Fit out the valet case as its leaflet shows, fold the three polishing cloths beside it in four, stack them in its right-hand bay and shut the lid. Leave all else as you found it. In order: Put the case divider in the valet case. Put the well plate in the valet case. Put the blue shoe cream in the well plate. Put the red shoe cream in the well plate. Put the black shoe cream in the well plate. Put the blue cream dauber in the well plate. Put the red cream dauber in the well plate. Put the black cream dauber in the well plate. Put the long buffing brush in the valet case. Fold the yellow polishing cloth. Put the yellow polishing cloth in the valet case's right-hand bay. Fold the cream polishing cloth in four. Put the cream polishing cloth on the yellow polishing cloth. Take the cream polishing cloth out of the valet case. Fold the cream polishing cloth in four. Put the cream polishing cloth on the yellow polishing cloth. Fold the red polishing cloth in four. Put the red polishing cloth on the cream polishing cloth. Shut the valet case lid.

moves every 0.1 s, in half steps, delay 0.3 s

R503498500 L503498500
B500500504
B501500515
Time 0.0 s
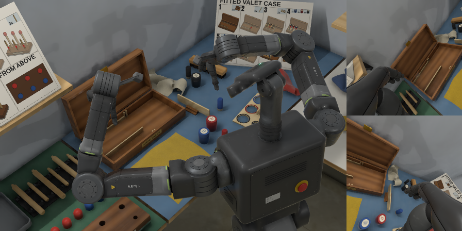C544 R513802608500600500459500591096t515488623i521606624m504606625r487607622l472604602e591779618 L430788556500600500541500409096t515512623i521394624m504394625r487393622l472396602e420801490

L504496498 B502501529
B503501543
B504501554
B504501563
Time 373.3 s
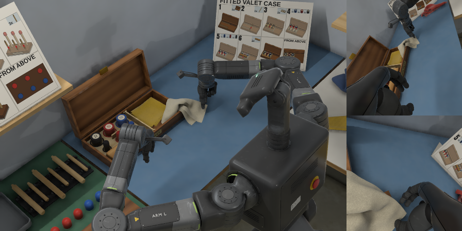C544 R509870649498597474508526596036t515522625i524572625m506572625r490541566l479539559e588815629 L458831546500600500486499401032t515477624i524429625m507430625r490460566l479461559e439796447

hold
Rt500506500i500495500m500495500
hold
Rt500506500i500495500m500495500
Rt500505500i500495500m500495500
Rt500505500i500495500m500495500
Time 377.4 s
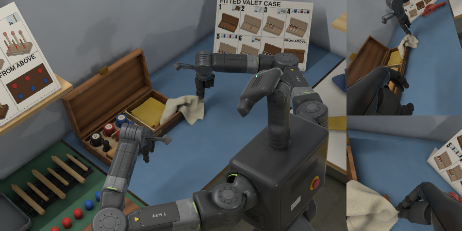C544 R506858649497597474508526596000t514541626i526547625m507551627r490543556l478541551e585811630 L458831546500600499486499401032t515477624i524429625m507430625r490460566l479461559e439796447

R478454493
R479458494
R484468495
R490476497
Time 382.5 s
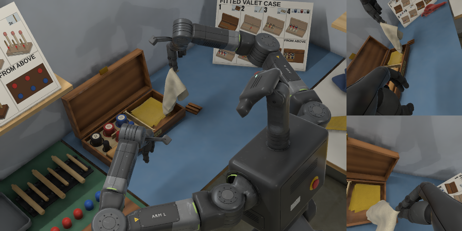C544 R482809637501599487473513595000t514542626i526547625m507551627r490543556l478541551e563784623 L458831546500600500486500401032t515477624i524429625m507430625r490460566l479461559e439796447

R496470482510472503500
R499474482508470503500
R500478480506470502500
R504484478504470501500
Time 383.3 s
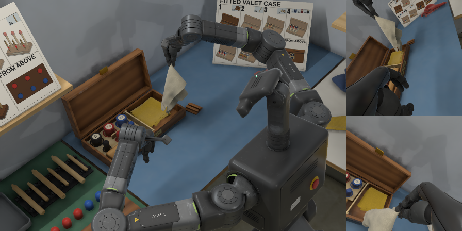C544 R480799630500600500435500576000t514542626i526547625m507551627r490543556l478541551e568782624 L458831546500600500486500401032t515477624i524429625m507430625r490460566l479461559e439796447

R509494469500468500500e508518506
R509494469500468500500
R509494469500468500500
R511494470500468500500
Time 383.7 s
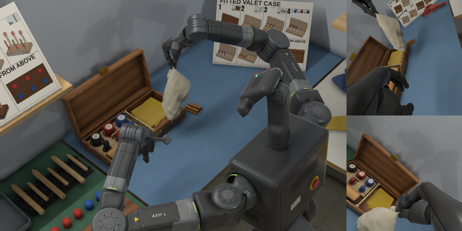C544 R481798624499600500420500560000t514542626i526547625m507551627r490543556l478541551e572782626 L458831546500600500486500401032t515477624i524429625m507430625r490460566l479461559e439796447

R509494469500468500500
R509494469498470499500
R508494471497470500500t505530486
R509492469499468502500
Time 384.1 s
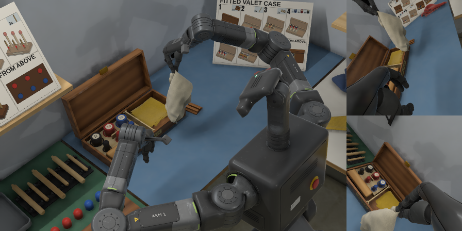C544 R483797617500600500408500539000t513542626i526547625m507551627r490543556l478541551e573785627 L458831546500600500486500401032t515477624i524429625m507430625r490460566l479461559e439796447

R511494470500470500500i493488494
R511494473500472500500
R509494476500474500500
R506494482500480500500
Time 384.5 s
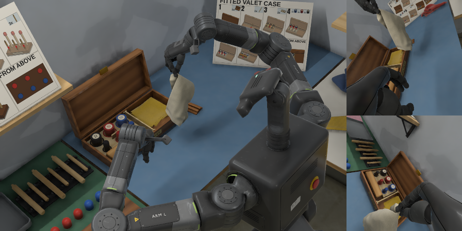C544 R484796611500600500402500518000t514546625i526547625m507550627r490543556l478541551e574787627 L458831546500600500486500401032t515477624i524429625m507430625r490460566l479461559e439796447

R504496485500486500500
R505498491498492499500
hold
hold
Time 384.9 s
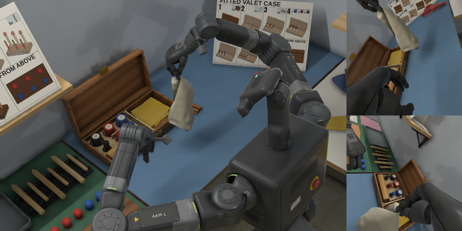C544 R485795606500600500400500500000t514546625i525547624m507550627r490543556l478541551e573788627 L458831546500600500486500401032t515477624i524429625m507430625r490460566l479461559e439796447

hold
hold
hold
hold
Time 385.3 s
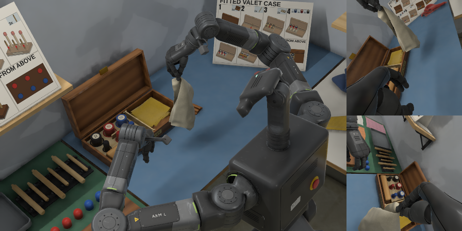C544 R486795605500600500400500496000t514546625i525547624m507550627r490543556l478541551e573788627 L458831546500600500486500401032t515477624i524429625m507430625r490460566l479461559e439796447

hold
hold
hold
hold
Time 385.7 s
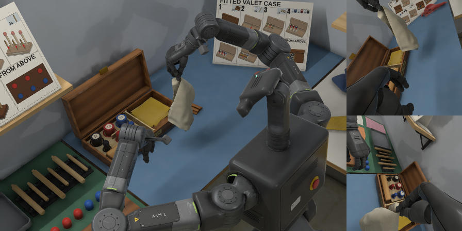C544 R486795605500600499400500496000t514546625i525547624m507550627r490543556l478541551e573788627 L458831546500600500486500401032t515477624i524429625m507430625r490460566l479461559e439796447

hold
hold
hold
hold
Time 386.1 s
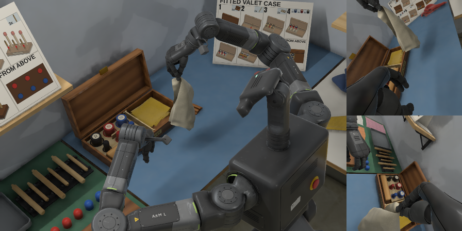C544 R486795605500600499400500496000t514546625i525547624m507550627r490543556l478541551e573788627 L458831546500600500486500401032t515477624i524429625m507430625r490460566l479461559e439796447

hold
hold
hold
R503496500502496501500 L504496501504500501500
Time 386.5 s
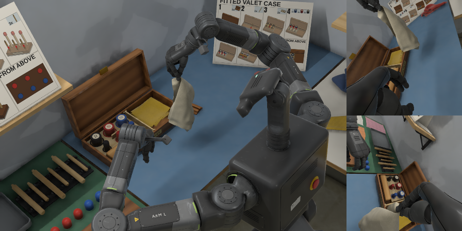C544 R486795605500600499400500496000t514546625i525547624m507550627r490543556l478541551e573788627 L458831546500600500486500401032t515477624i524429625m507430625r490460566l479461559e439796447

R503496500502490501500 L508494503509502502500
R503494500500482500500 L512492504513504506500
R502492497498476499500 L515490507518504506500
R502492497500472500500 L517488508521504506500
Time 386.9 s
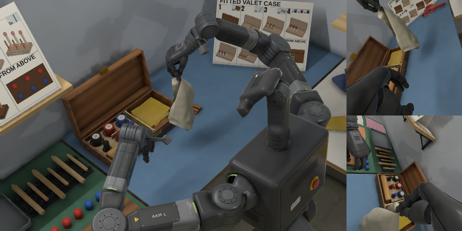C544 R486795605500600500400500495000t514546625i525547624m507550627r490543556l478541551e573788627 L458831546500600501486500401032t515477624i524429625m507430625r490460566l479461559e439796446

R502492497500470500500e494500498 L517488508521506506500
R503490500499468502500 L518486509522506507500
R503490500499468502500 L518486509524506509500
R504492498500468500500 L518488509525506507500
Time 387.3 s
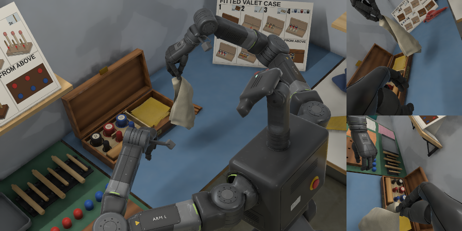C544 R486794605500600500402500479000t514546625i525547624m507550627r490543556l478541551e571789627 L461830548496599512483511402032t515477624i524429625m507430625r490460566l479461559e440797443

R504492498500470500500 L518488509523506506500
R504490498500470500500 L517488508522504507500
R503490500500468500500 L518488509522504507500
R502490497500468500500 L518488509525506507500
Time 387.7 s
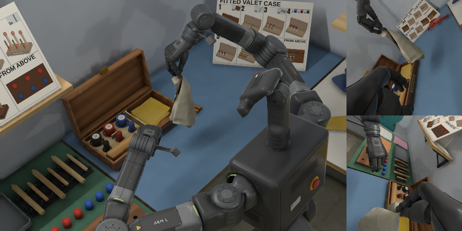C544 R486793605500600500409500458000t514547624i525547624m507550627r490543556l478541551e569789626 L464827550491595529478527406032t515477624i524429625m507430625r490460566l479461559e441799440

R504492498500470500500 L515490510525506507500
R504490498500468500500 L517490511522506507500
R503490500500468500500 L517490511522506507500
R503492500500472500500 L518490509521504506500
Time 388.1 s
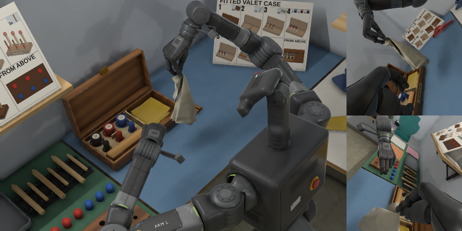C544 R486791605500600500421500438000t514547624i525547624m507551627r490543556l478541551e565789624 L467825553488589545473540413032t515477624i524429625m507430625r490460566l479461559e442801437

R503494500501476498500 L515490507519504505500
R504492498500480500500 L513492506516504505500
R504494498500486500500 L509494505512502504500
R503496500500492500500
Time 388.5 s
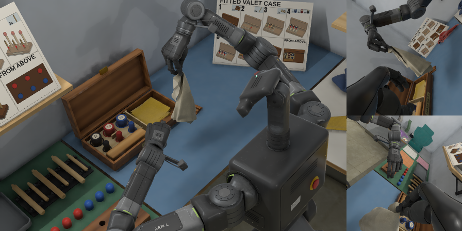C544 R486790604500600499437500423000t514547624i525547624m507551628r490543556l478541551e560788622 L470823556486580559468552421032t515477624i524429625m507430625r490460566l479461559e443804435

hold
hold
hold
hold
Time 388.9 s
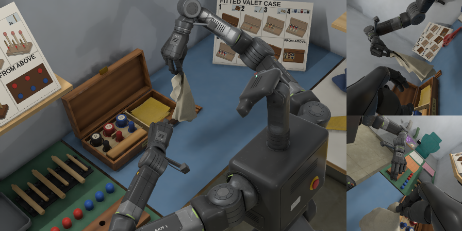C544 R486789604500600500446500416000t514547624i525547624m507551628r490543556l478541551e557787621 L471821557485574566465558426032t515477624i524429625m507430625r490460566l479461559e443807435

hold
R506498499 L503498500
hold
R504498501
hold
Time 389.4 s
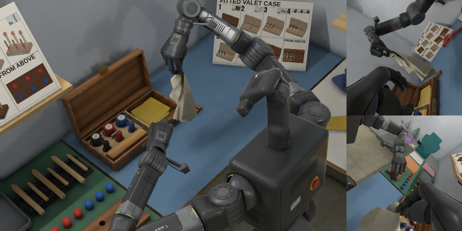C544 R486789604500600500446500416000t514547624i525547624m507551628r490543556l478541551e557787621 L471821557485574565465558426032t515477624i524429625m507430625r490460566l479461559e443807435

hold
hold
hold
hold
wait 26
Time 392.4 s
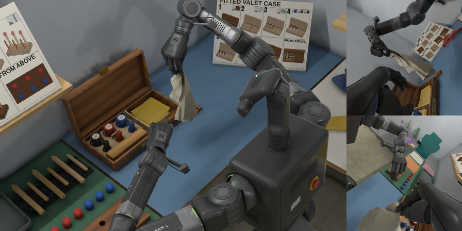C544 R487789604500600500446500416000t514547624i525547624m507551628r490543556l478541551e557787621 L471821557485574565465558426032t515477624i524429625m507430625r490460566l479461559e443807435

hold
hold
hold
hold
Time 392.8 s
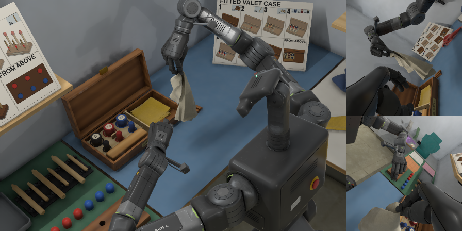C544 R487789604500600500446500416000t514547624i525547624m507551628r490543556l478541551e557787621 L471821557485574565465558426032t515477624i524429625m507430625r490460566l479461559e443807435

hold
hold
hold
hold
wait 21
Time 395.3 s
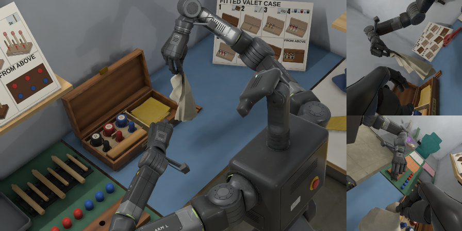C544 R487789604500600500446500416000t514547624i525547625m507551628r490543556l478541551e557787621 L471821557485574565465558426032t515477624i524429625m507430625r490460566l479461559e443807435

hold
hold
hold
hold
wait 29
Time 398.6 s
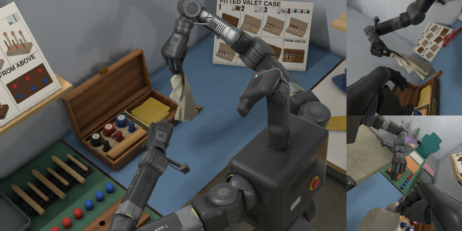C544 R487789604500600500446500416000t514547624i525547625m507551628r490543556l478541551e557787621 L471821557485574565465558426032t515477624i524429625m507430625r490460566l479461559e443807435

hold
hold
hold
hold
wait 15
